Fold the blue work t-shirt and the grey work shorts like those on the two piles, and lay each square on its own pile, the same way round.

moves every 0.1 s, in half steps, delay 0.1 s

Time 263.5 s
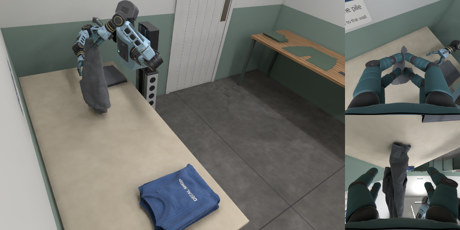C539 R365742650548548427583500555100t518442631i519558631m481558631r481442631e339713767 L398652581428570500496495600000t519509628i519494627m481492628r481507628e488672584

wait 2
R499498494499498498500t500501500i500499500m500498500r500501500
R496496484496496497500t500506501i500492502m500491502r500509502
R492494470495494496500t500503500i500496500m500497500r500504500e490508465
R489492460494492494500t500510501i500485502m500485502r500515502
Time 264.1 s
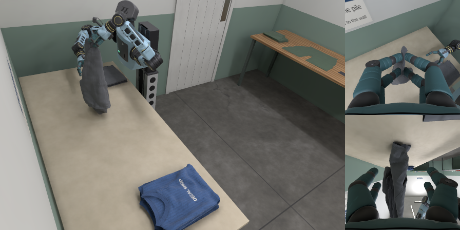C539 R365742649549547427583500556097t518444631i519557632m481556632r481443632e338713765 L398652581428570500496495600000t519509628i519494627m481492628r481507628e488672584

R488492454493490495500t500501499i500500499m500499499r500501499
R489490451493490495500t500506500i500493500m500492500r500508500
R489490451493490495500t500517499i500475498m500475498r500525498
R487492452493492495500t500502500i500499499m500499499r500501499
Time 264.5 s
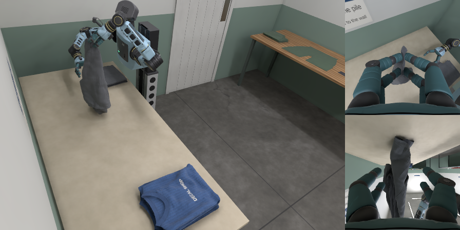C539 R363741640555542428579499561080t518451632i519548632m481547632r481453632e336716755 L398652581428570500496495600000t519509628i519494627m481492628r481507628e488672584

R487492452493492495500t500501500i500499499m500499499r500501499
R487492452493492495500t500495500i500509499m500510499r500490499
R488490449493490495500t500498499
R488490449493490495500t500499499i500501499m500500499r500500499
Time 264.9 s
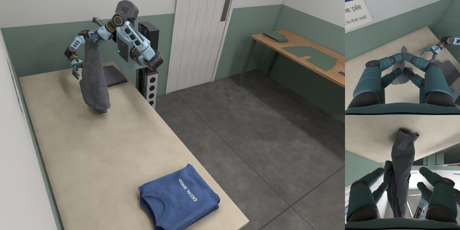C539 R361740633560538430576499565071t518456632i519543632m481542632r481458632e336719748 L398652581428570500496495600000t519509628i519494627m481492628r481507628e488672584

R488490449493490495500t500505500i500492500m500491500r500509500
R486490450493492495500t500504500i500497500m500497500r500503500
R487492452493492495500t500512500i500485499m500485499r500515499e513520433
R489492451493492492500t500503500i500499500m500499500r500500499e518522429
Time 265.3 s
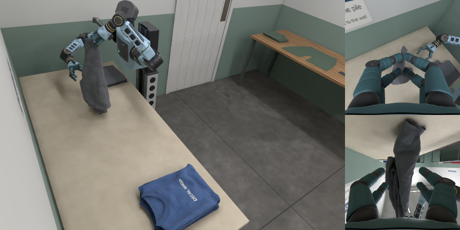C539 R358738623566533432572500570065t518459631i519540631m481539631r481461631e337722735 L398652581428570500496495600000t519509628i519494627m481492628r481507628e488672584

R489492451493490492500t500506499i500490499m500491499r500509499e521518427
R487490452493490495500t500498500i500503500m500504500r500496500e523512426
R488492458494492497500
R491494468496496497500
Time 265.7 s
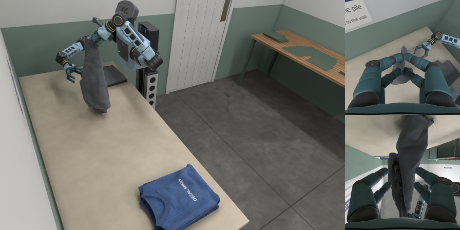C539 R356737615571528435567500574054t518463631i519534631m481534631r481466631e341725723 L398652581428570500496495600000t519509628i519494627m481492628r481507628e488672584

R497496481496498497500
R499496494
hold
R500498504500500500500
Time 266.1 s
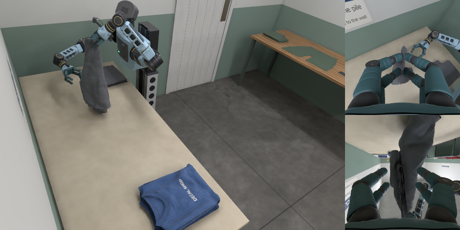C539 R355736612572526436566500575059t518462631i519537631m481538631r481462631e342724719 L398652581428570500496495600000t519509628i519494627m481492628r481507628e488672584

hold
hold
R508496498500502500500t500501500i500499500m500499500r500501500
R516494491499504498500
R524490482496506497500t500509499i500487499m500487499r500513499
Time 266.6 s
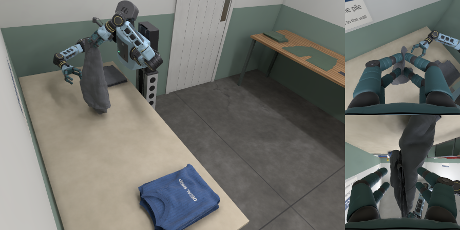C539 R356736611572526436567500575058t518462631i519537631m481537631r481463631e342725719 L398652581428570500496495600000t519509628i519494627m481492628r481507628e488672584

R532486475496506497500t500505500i500496500m500495500r500505500
R537484472496508497500t500508499i500488498m500488498r500512498
R539484471496508497500t500513498i500481496m500481496r500519496
R539486471496508497500t500503500i500496500m500496500r500504500
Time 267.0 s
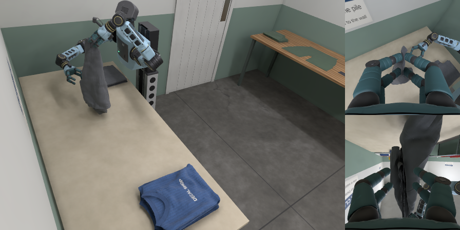C539 R362734606570524432570500572035t518473630i519524630m481524629r481476629e343726718 L398652581428570500496495600000t519509628i519494627m481492628r481507628e488672584

R535486472495508496500i500503501m500503501r500497501
R533488473495510496500i500509502m500509502r500491502
R534490474495510496500t500500501i500504501m500504501r500496501e508504489
R532492475496510497500m500501501r500499501e506500490
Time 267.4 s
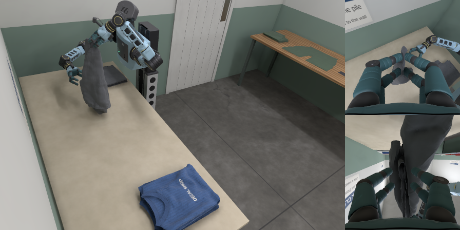C539 R367732601567521429573500568038t518472631i519527631m481527631r481473630e344727716 L398652581428570500496495600000t519509628i519494627m481492628r481507628e488672584

R531492478496508497500t500504500i500497500m500497500r500503500
R527494478496508497500t500508498i500487497m500487497r500513497
R525494479496508497500t500502500i500498500m500498500r500502500
R523496480t500510497i500486496m500486496r500514496
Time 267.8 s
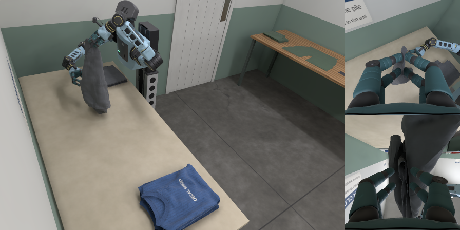C539 R371731597564519425576500565025t518478630i519520630m481520630r481480630e346727714 L398652581428570500496495600000t519509628i519494627m481492628r481507628e488672584

R522498481t500498501i500504502m500504502r500496502
R520498482499502498500i500505501
R520500482
R518500483
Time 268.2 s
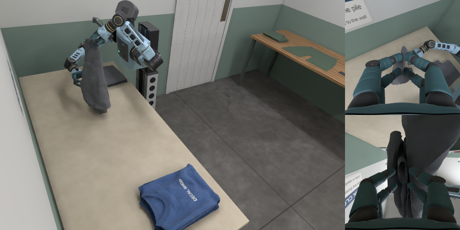C539 R375731593563518424577500564029t518477631i519523631m481522631r481478631e347728711 L398652581428570500496495600000t519509628i519494627m481492628r481507628e488672584

R518500483m500502500r500498500
R516500484
R516500484
R516500487
